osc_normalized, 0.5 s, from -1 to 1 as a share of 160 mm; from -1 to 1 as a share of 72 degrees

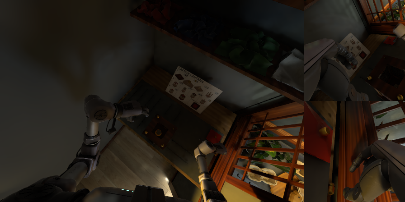R 218 -533 86, -41 -42 -81, 52 -84 18, 20, tips 15 21 124, 22 68 125, 5 43 74, -11 40 65, -27 38 59. L 330 89 468, -4 -18 -98, -51 85 -13, 63, tips 15 -7 124, 24 -86 126, 5 -86 126, -11 -40 66, -27 -38 59. Base. Camera 215 7 1023, 36 5 -93, 13 -99 0

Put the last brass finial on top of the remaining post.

[-0.103, -0.083, -0.241, 0.077, 0.059, 0.075, 0.55, 0.001, 0.008, 0.000, 0.000, 0.000, 0.000, 0.000, 0.000, 0.000, 0.000, 0.000, 0.000, 0.000, -0.006, 0.005, 0.000, 0.000, 0.000, 0.000, 0.000, 0.000, -0.32, 0.000, 0.000, 0.000, 0.000, 0.000, 0.000, 0.000, 0.000, 0.000, 0.000, 0.000, 0.000, 0.000, 0.000, 0.000, 0.000, 0.000, 0.000]
